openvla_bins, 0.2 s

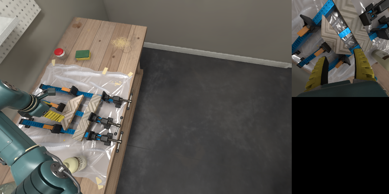R -427 74 569, 0 36 93, 80 56 -21, 72. Base. Camera 725, 0 -36 -93

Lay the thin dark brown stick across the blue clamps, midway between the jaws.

140 118 113 129 139 153 197 128 128 128
